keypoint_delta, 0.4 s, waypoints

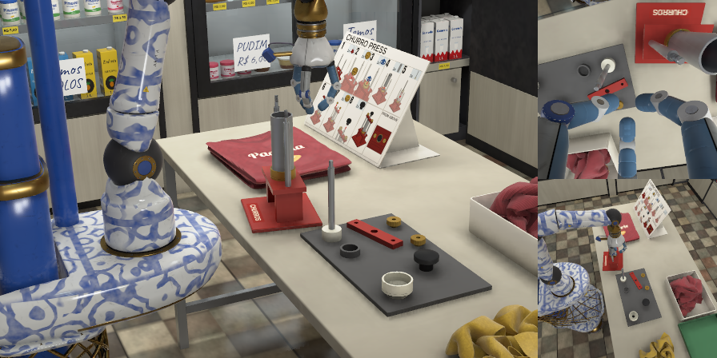R 71 558 1783, 0 100 0, 35 0 94, 21, tips 0 -19 145, 16 9 144, -16 9 144. Camera 851, -1 37 93, 100 4 0

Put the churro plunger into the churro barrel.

R532547450499501493503501503t500497502i502501502m498501502
